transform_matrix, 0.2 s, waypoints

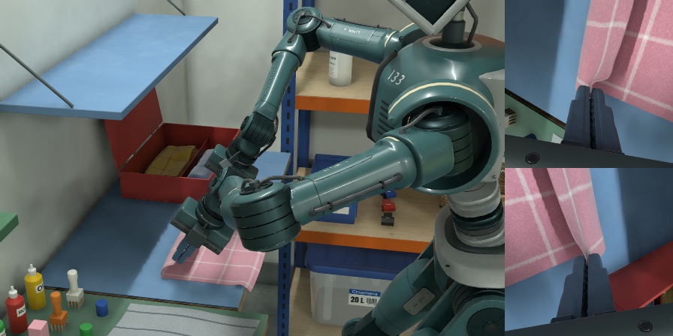R 511 -126 53, 52 1 -85, 85 1 52, 2. L 511 127 54, 54 -11 -83, -84 0 -54, 2. Base. Camera 151 1265 799, 17 -89 -42, -98 -19 0
right matrix: -0.009 0.852 0.523 0.511 1.000 0.007 0.007 -0.126 0.002 0.523 -0.852 0.053; gripper: 0.002
left matrix: -0.061 -0.839 0.541 0.511 -0.994 0.000 -0.111 0.127 0.093 -0.544 -0.834 0.054; gripper: 0.002
base: 0.000 0.000 0.000

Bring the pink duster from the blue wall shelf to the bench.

right matrix: -0.009 0.808 0.590 0.497 1.000 0.008 0.005 -0.125 -0.001 0.590 -0.808 0.039; gripper: 0.000
left matrix: -0.059 -0.794 0.604 0.496 -0.996 0.002 -0.094 0.127 0.074 -0.607 -0.791 0.041; gripper: 0.000
